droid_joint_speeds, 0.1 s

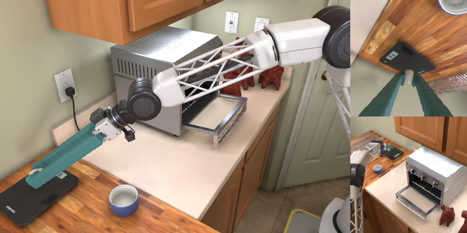R joints -38 27 85 2 13 -2, 1000 727 1013, 64 50 -59, -61 79 0, 26. Torso joints 181. Camera 316 1033 1641, 45 -70 -56, -84 -54 0

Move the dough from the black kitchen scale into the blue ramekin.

[-0.02, -0.14, 0.21, -0.09, -0.17, 0.09, 0.87, 0.001]
